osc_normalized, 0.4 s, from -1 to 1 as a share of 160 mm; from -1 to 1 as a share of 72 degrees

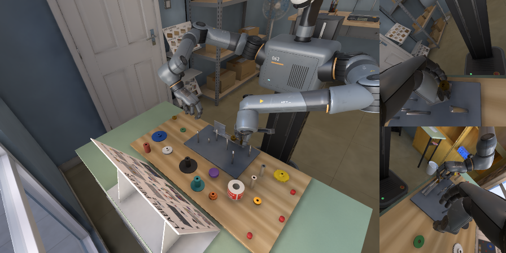R 528 -246 134, 0 0 -100, -15 99 0, 45, tips 17 16 124, 26 78 125, 6 78 124, -13 41 66. L 452 -2 47, 0 1 -100, 79 61 1, 25, tips 17 -26 123, 25 -68 125, 6 -67 124, -13 -40 66. Base. Camera 1032 287 662, -52 -57 -64, -70 71 -6

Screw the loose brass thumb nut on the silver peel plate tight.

[0.000, 0.000, 0.000, 0.000, 0.000, 0.000, 0.05, 0.000, 0.000, 0.000, 0.000, 0.000, 0.000, 0.000, 0.000, 0.000, 0.000, 0.000, 0.000, 0.000, 0.000, 0.003, -0.003, 0.001, 0.097, 0.60, 0.006, -0.033, -0.012, -0.002, 0.020, -0.005, 0.000, 0.020, -0.007, 0.000, 0.000, 0.000, 0.000, 0.000, 0.000]
